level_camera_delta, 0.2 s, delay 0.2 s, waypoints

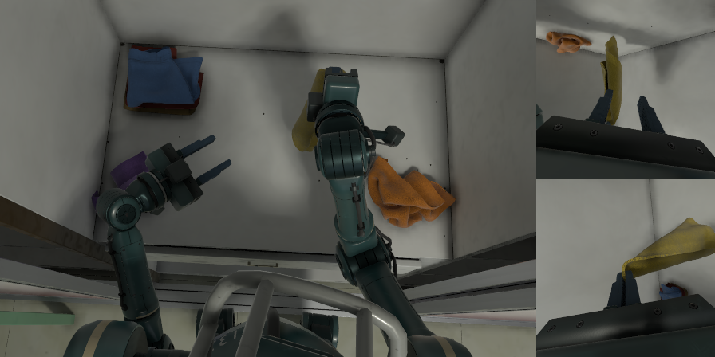R 117 769 389, 5 55 83, -3 83 -55, 3. L -87 927 309, 76 30 58, -56 -17 81, 44. Base. Camera 1916, 1 96 27, 100 -1 0

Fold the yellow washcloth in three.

R499498500500500500498 L500500500500500500500 B500500500
